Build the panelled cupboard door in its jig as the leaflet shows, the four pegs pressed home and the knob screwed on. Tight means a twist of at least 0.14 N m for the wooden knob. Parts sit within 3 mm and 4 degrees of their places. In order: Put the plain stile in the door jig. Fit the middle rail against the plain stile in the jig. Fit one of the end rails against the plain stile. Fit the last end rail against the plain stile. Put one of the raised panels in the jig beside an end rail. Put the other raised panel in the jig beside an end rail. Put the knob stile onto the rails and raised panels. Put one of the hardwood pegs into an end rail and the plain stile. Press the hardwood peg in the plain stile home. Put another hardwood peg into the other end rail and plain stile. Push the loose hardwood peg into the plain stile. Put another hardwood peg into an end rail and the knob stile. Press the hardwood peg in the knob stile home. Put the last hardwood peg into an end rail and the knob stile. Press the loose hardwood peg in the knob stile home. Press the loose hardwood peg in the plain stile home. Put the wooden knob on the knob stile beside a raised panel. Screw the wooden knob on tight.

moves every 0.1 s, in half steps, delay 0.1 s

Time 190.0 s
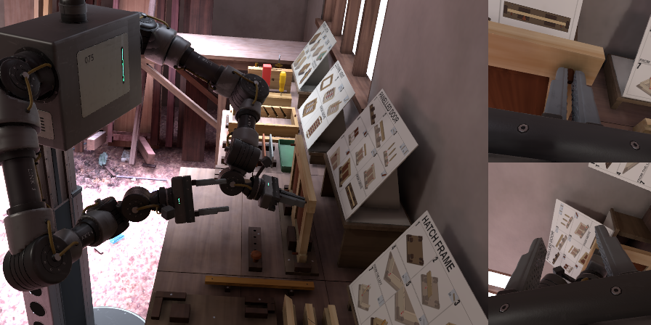C528 R505667516598489514516588456056e412673450 L560697557597526500500500400007e517641617

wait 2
L496500500500500496500
L490500500500500494500
L484498501500500492500
L482498499500500494500
L484500499500500494500
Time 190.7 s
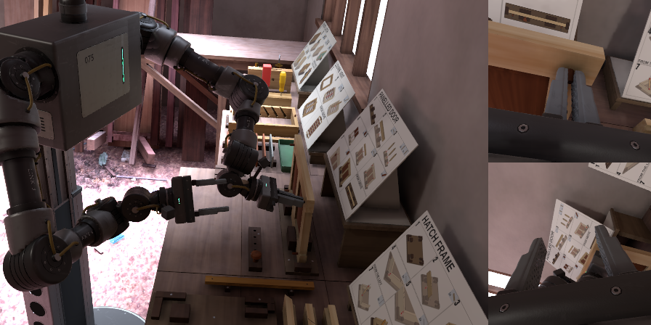C528 R505667516598489514516588456056e412673450 L559697557597523500500500400006e516641616

L488500498
hold
hold
hold
L500498500500500502500
L508498500500500506500
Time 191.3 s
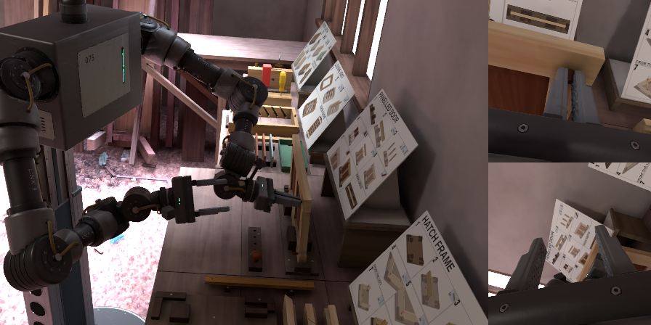C528 R505667516599489514516588456056e412673450 L557697557598520500500500400006e516642616

L514498499500500508500
L516500501500502508515
L512500502
L506500500500500502500
hold
